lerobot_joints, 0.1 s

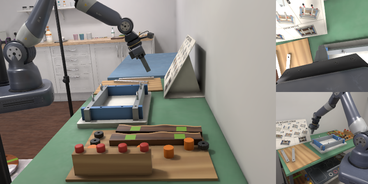R joints 20 43 79 3 35 -3, 612 -193 144, 38 -11 -92, -32 -95 -2, 0. Torso joints 509. Base. Camera 182 -1283 379, 31 91 -28, 94 -34 -7
{"j1.pos": 19.9, "j2.pos": 42.8, "j3.pos": 78.8, "j4.pos": 2.8, "j5.pos": 35.0, "j6.pos": -3.2, "grip.pos": 0, "t1.pos": 508.6, "forward.pos": 0.0, "left.pos": 0.0, "turn_left.pos": 0.0}

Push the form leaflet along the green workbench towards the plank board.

{"j1.pos": 13.9, "j2.pos": 43.2, "j3.pos": 79.8, "j4.pos": -1.3, "j5.pos": 30.0, "j6.pos": 6.4, "grip.pos": 0, "t1.pos": 508.6, "forward.pos": 0.0, "left.pos": 0.0, "turn_left.pos": 0.0}
